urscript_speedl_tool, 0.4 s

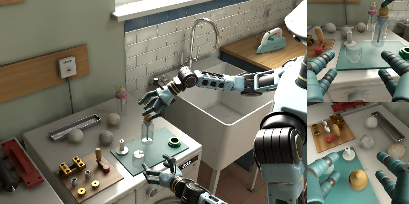R -7 751 1088, -75 64 -17, -23 -1 97, 62, tips 19 -39 131, 19 39 131, -19 40 131, -19 -39 131. L 36 853 871, -53 20 83, 84 0 54, 75, tips 19 46 131, 19 -46 131, -19 -46 131, -19 46 131. Base. Camera 1785, 2 55 84, 100 -3 0

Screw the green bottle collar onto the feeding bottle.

speedl(in_tool([-0.002, -0.013, -0.053, 0.16, -0.14, -0.32]), a=5) # right
rq_move(112) # right
set_thumb([0.000, 0.000, 0.000]) # right
set_index([0.000, 0.000, 0.000]) # right
set_middle([0.000, 0.000, 0.000]) # right
set_ring([0.000, 0.000, 0.000]) # right
speedl(in_tool([0.000, 0.000, 0.000, 0.00, 0.00, 0.00]), a=5) # left
rq_move(82) # left
set_thumb([0.000, 0.000, 0.000]) # left
set_index([0.000, 0.000, 0.000]) # left
set_middle([0.000, 0.000, 0.000]) # left
set_ring([0.000, 0.000, 0.000]) # left
set_base([0.000, 0.000, 0.000])
